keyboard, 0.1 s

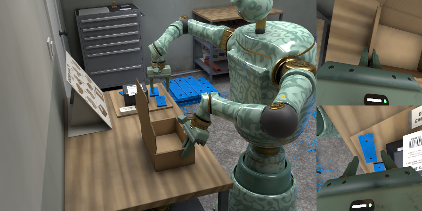R -30 658 1440, 0 100 0, -100 0 -10, 65. L 52 680 931, -46 88 -11, -25 0 97, 9. Base. Camera 736, -3 46 89, 100 6 0

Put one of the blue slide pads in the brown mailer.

R> f12 L> x9
